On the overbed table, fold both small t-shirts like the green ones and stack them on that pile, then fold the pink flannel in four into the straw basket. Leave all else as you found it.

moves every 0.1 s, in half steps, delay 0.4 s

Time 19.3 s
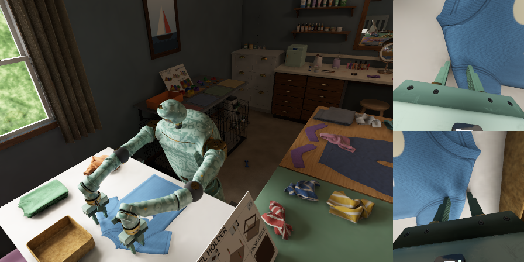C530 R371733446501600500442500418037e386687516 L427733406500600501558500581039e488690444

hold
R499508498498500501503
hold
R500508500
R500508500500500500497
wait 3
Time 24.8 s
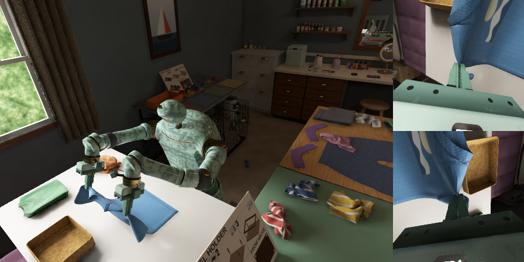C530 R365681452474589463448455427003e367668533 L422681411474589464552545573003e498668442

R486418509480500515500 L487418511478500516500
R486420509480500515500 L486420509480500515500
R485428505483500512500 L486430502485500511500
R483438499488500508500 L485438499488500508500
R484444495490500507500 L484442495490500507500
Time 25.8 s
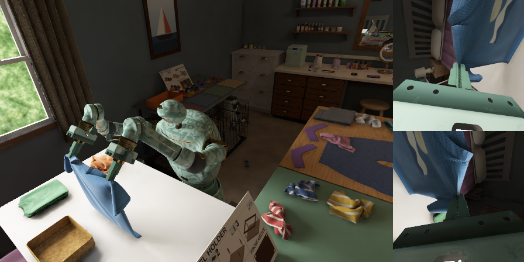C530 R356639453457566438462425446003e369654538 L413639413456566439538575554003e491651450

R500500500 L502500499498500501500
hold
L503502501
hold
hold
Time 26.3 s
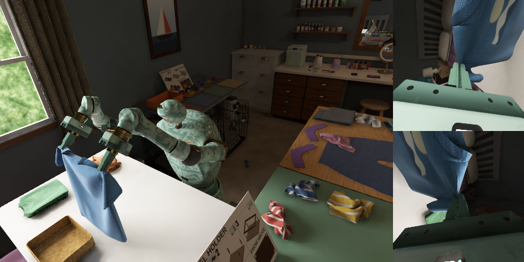C530 R353632453454562436464421450003e371650537 L410632412454562436536579550003e488648454

hold
hold
hold
hold
hold
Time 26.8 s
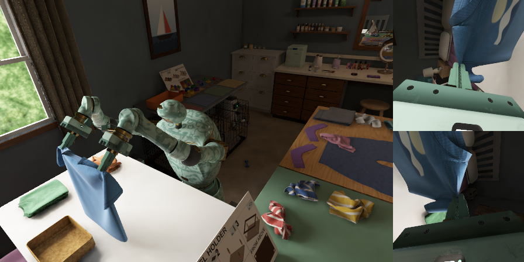C530 R354632452454562436464421450003e371650537 L410632412454562436536579550003e488648454

hold
hold
hold
hold
hold
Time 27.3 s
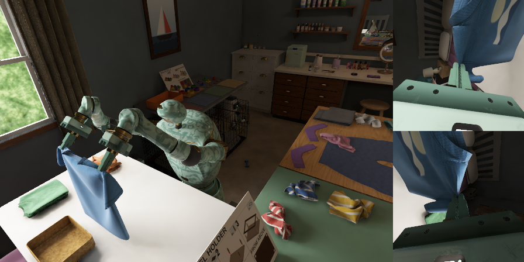C530 R354632452454562436464421450003e371650537 L410632412454562436536579550003e488648454

hold
hold
hold
hold
hold
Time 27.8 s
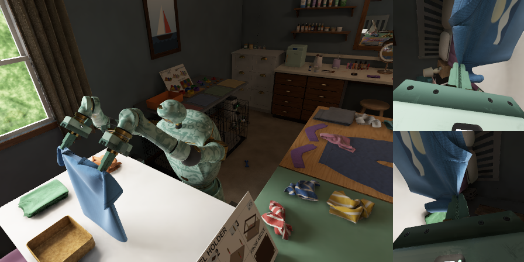C530 R354632452454562436464421450003e371650537 L410632412454562436536579550003e488648454

hold
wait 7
R510518518506494504500 L511518515498506492500
R521534531513486508500 L522536529497512484500
R524542536518484511500 L526544536498514480500
R524544536520484508500 L527544538497516478500
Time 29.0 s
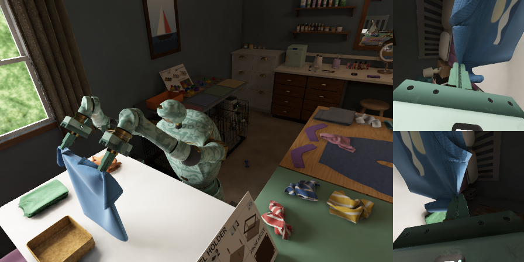C530 R354632452454562436464421450003e371650537 L410632412454562436536579550003e488648454

R529554543521484506500 L530554541500516479500
R532564548520484504500 L534564548503516478500
R535568552522482503500 L537570551505516477500
R535568552522482503500 L537570551503518478500
R535570552522482503500 L539570550504518480500
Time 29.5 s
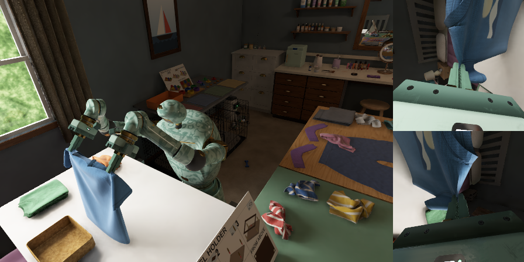C530 R359641460457566439476426437003e363656543 L416641419456566439552574543003e495653448

R535570552521482502500 L539570550506518479500
R535568552521482502500e483512524 L537570551505518477500
R535568552522484503500 L535568552505516477500
R535570552522482503500 L537570551506516479500
R536570554522482503500 L539568550504518480500
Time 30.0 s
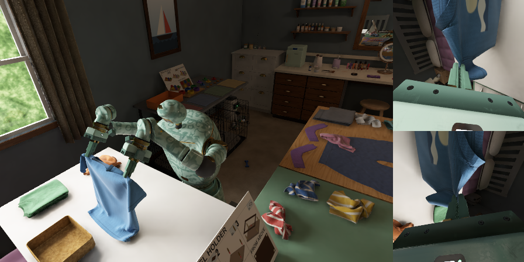C530 R368658473463575445490438422003e356660552 L425658432460575447570562535003e506657443

R538570553522482503500 L537570551503518478500
R534564548520484502500 L534566548504516480500e513514494
R521542531513490500500 L524542530502510487500
R509518514506496500500 L510516512
L503504501501500497500
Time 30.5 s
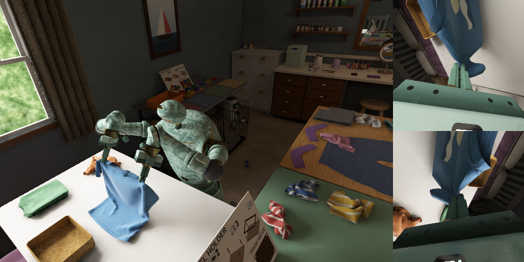C530 R379678487469584456506455411003e352664559 L435678447468584457586545523003e513660441

hold
hold
hold
hold
hold
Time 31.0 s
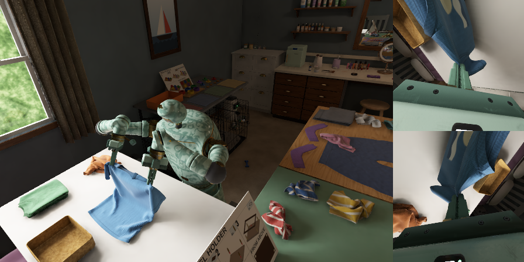C530 R381683491471587459510460409003e351665560 L438683451471587459590540520003e513662440

hold
hold
hold
hold
hold
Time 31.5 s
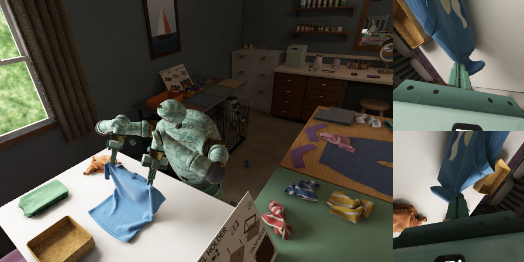C530 R381683491471587459510460409003e351665560 L438683451471587459590540520003e513662441

hold
hold
hold
hold
hold
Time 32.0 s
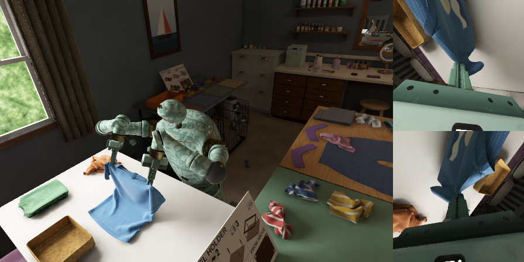C530 R381683491471587459510460409003e351665560 L438683451471587459590540520003e513662441

hold
hold
hold
hold
hold
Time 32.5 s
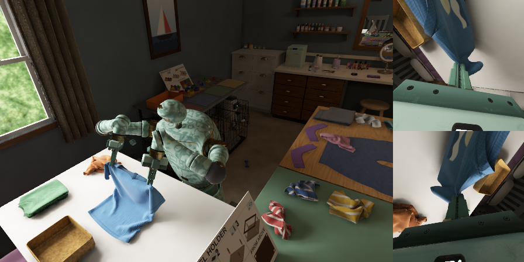C530 R381683491471587459510460409003e351665560 L438683451471587459590540520003e513662441

hold
hold
hold
hold
hold
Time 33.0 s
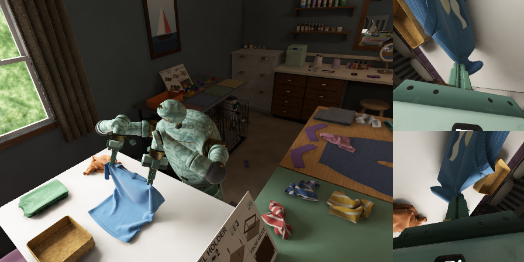C530 R381683491471587459510460409003e351665560 L438683451471587459590540520003e513662441

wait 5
R513526521506504494500 L515526520507496496500
R528552541513506487500 L530552541515492493500
R533564550517508486500e494506513 L537562549518492490500
R533564550517508486500e494512508 L537562549520492489500
R533564550519510486500 L536564547522490489500
R533562550518510484500 L536564547522490489500
R533562550516508484500 L537564549520492489500
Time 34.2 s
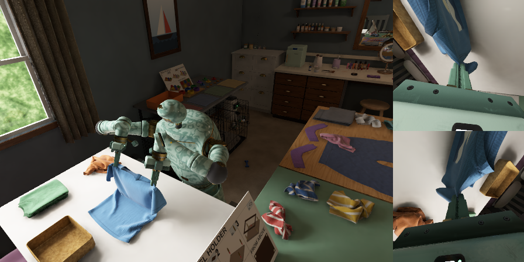C530 R386691498476591466504466406003e350666563 L443691457476591465590534526003e515662440

R533564550516508484500 L536564547520492489500
R529560545517508486500 L532558542519492488500
R527552540517508488500 L529552539517492488500
R526550536517508488500 L527550538517492488500
R524548536515508489500 L526548536517492488500e496530495
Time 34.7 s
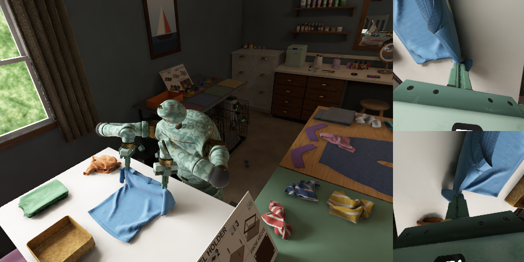C530 R395708511487597481493480402003e348671565 L452708470486597481590521539003e517667439

R524548536515508489500 L526548536517492488500
R524548536515508489500 L526548534515492489500
R521542531512508490500 L522542529510492493500
R517534526508508493500e500524500 L519534526507492496500
R516530522507508496500 L516530524507492496500
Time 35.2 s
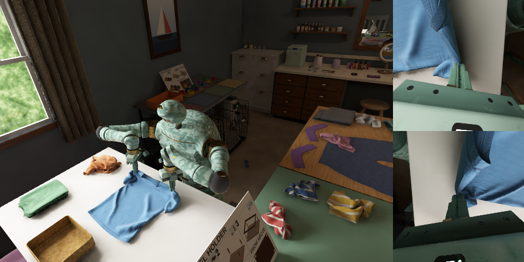C530 R402721520496600495484495401003e347677566 L459721479497600496588505547003e517675437

R515528520506506498500 L515528520507494496500
R509518514504504499500 L510518512503496497500
R504508505
hold
hold
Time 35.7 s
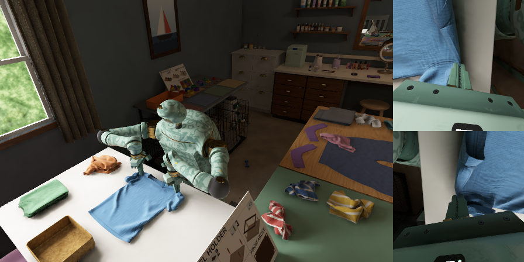C530 R406730527502600503477504403003e346683566 L463730486502600504585496553003e517680437

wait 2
R502502506504502499512 L504502505503498497512
R505502509507504496527 L507502508504496494527
R507500510507506496500 L507502510506494494500
R508500512507506496515 L508502512507494496515
R508502512507506496500 L510502512507494496500
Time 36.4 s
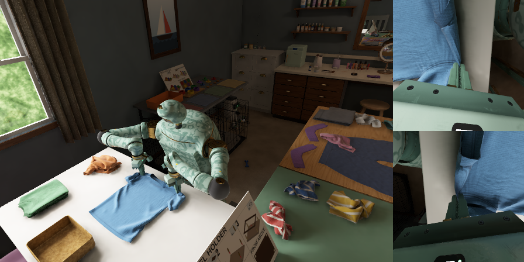C530 R407730528503600505476505403014e346684566 L464730487503600505584495554014e517681437

R508502512507508496505 L508500512504494494505
R509498514509508495500 L509498514506492494500
R511496515509508495505 L511496515508490493505
R512496517509508495500 L513496515508490493500
R509492516510510497500 L511492515508490491500
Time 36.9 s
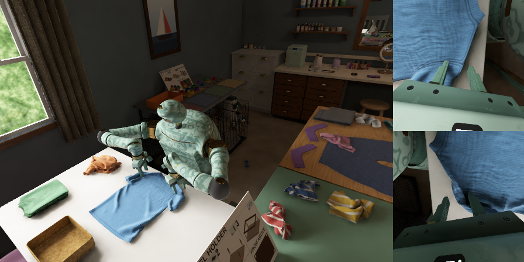C530 R409730531508599511471513405050e346683566 L466730489508599511580487558050e517680437

R499468503503514501500 L503468501499486496500
R488444489494520508500 L495444483490482503500
R481430485490522509500 L492430475487478506500
R480428483490522509500 L492428475487478506500
R477428482491522511500 L490430476487478504500
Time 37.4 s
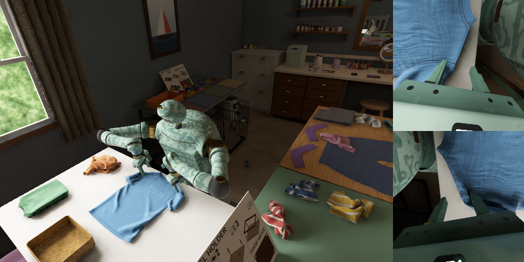C530 R410725533512598516460519410055e346680567 L468725492511598516572481567055e517677437

R480434483491520511500 L490434476487480504500
R489460491494512506500 L496460487492488502500
R497488497499504503500 L499488496
hold
hold
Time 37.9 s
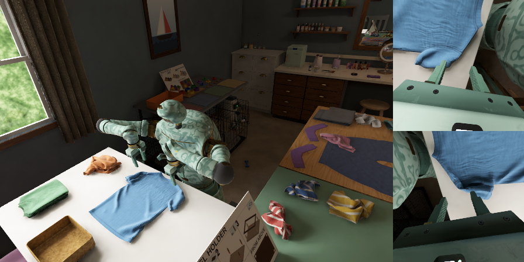C530 R405707529505600506443508418055e348663572 L466707485505600507559492580055e522659441

hold
hold
R498502461494514502500 L503504495498486501500
R493504420489530504500e511502455 L504506492496470501500
R492504402487536504500 L505508490496464501500
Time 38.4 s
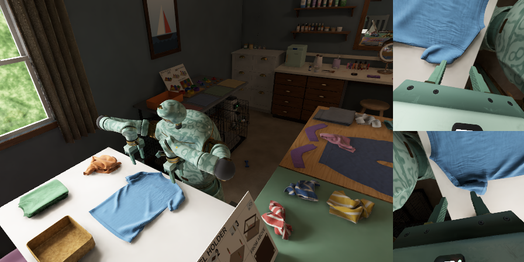C530 R405705528504600506442507419055e349661572 L466705485504600506558493581055e523658442

R491504400485536505500 L505508490496464501500
R492504402485536507500 L505508490496466501500
R494504401485536507500 L506508492498466501500e517498501
R493504399483536505500 L505508490496464501500e513498502
R492504402483536505500 L505508490496464501500
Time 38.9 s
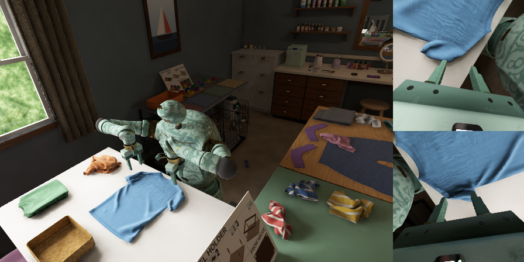C530 R403706510501600497425499434055e351662561 L466707483502600504537495593055e526656442

R492504402485536505500 L506508492496466501500
R492502402483534507500 L506506492496466501500
R492502402483536507500 L506508492496466501500
R494504403483536505500 L505508490498466501500
R509510411482534502500 L505510490498466501500
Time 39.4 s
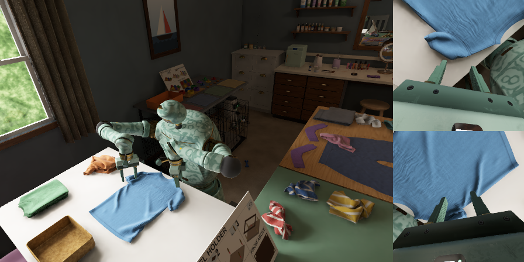C530 R400706483493599486408488463055e359660547 L468708480501600502506498600055e530656443

R523516421480530498500 L503512491500468500500
R531518425480530498500 L504512492500468500500
R531520425480530498500 L504512492500468500500
R533520424480530496500 L506514492500470500500
R533520426480530496500 L505514490500470500500
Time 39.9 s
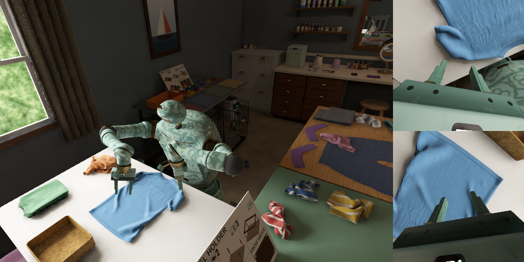C530 R401709457483595475402482498055e370661532 L469711477500600500472500596055e533655444

R531518427482530495500 L503512491498468501500
R533518426482528495500 L504512492498468501500
R533518426480528498500 L504512492500470500500
R533520426480530498500 L504514492500470500500
R533520424480530496500 L503514491500470500500
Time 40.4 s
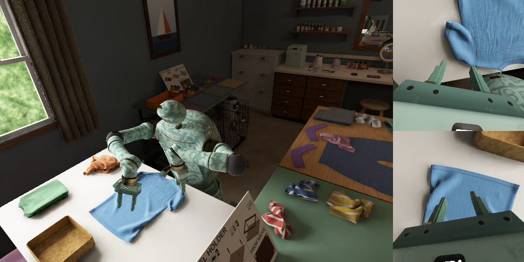C530 R408713439478592467404486525055e384665520 L470714474500600500447500585055e535655444

R530520430480528496500 L503514491500470500500
R521526453484520497500 L502520493500476500500
R510532478491512499500 L499528496500484500500
R501536489493510498500 L497532497500488500500
R501534491493508498500 L497532497500490500500
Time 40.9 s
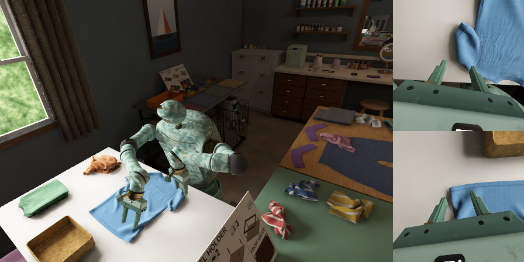C530 R416718420471587459414495551055e407673510 L471717472501600500426500567055e537655445

R500520494 L499520498
hold
R501502502
L501502502
R501504502 L501506502
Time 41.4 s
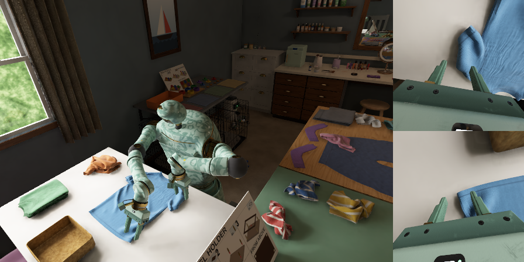C530 R417726416469585457419500558055e412678508 L470724471501600500419500558055e536658443

R494516502 L501528502
R490528503 L502550499
R492534502 L502552499
R498530501 L500538500
R503516501 L501518502
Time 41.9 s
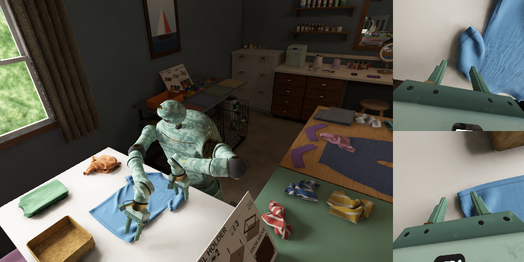C530 R417727416469585457418500558055e411679508 L470726471501600500419500558055e535659443

R503506501
hold
hold
R497506503499500498491 L499510503499500498491
R493506504499500498482 L496510506499500498482
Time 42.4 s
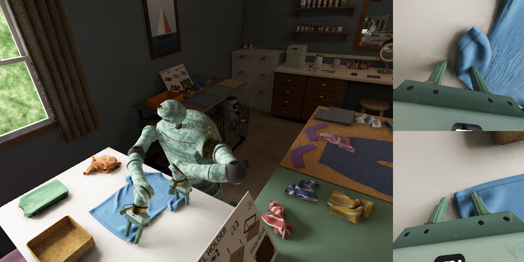C530 R416732416468584457418499558055e410681508 L470733471500600500419500558055e534663441

R491506505 L494510506
R493506504502502499490 L494510506499500498491
R491506505 L494508506
R491506505499500498490 L494508506501500497490
R489506506499500498490 L494508506
R491506505500500500492 L494508506499500498492
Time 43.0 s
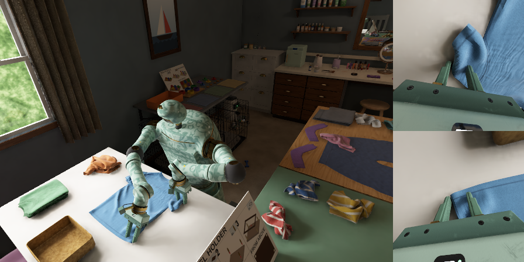C530 R415732417469584456419500558027e408681509 L469733472499600500419500558028e532663441

R491506505 L492508507
R491506505502500499495 L493508504500500500495
R489506506 L491508505
R491506505 L494508506
L496508506
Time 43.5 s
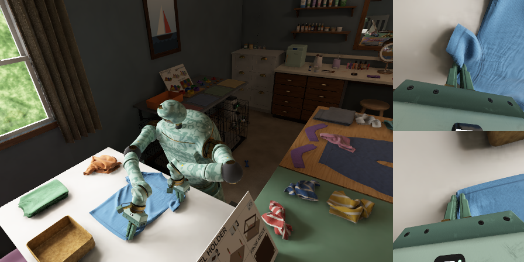C530 R413732419469584456419500558007e404680510 L467733473500600499419501558008e529662441

hold
L498508501502500499500
hold
hold
hold
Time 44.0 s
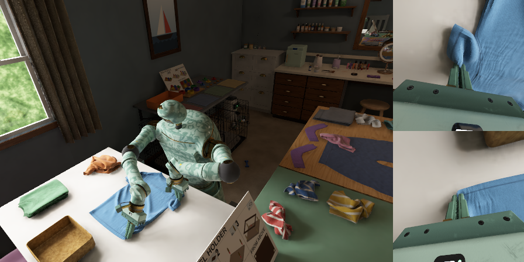C530 R411732419469585457419500558003e402680510 L466733474500600499419500558004e527661441

R497494499 L503492503
R496484495 L504478505
R496476493 L504468507
R497474497 L505464509
R494478500 L494464513498500501500
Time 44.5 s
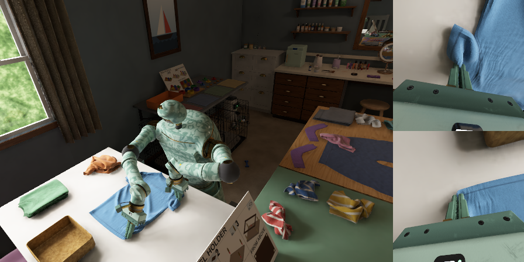C530 R411732419469585457419500558003e402680510 L466732474500600500419500558004e527661441

R489482504 L481464519496500501500
R487484506 L474462523496500501500
R488484508 L473462526497500503500
R488490508 L470474524497500503500
R487494511 L466486526497500503500
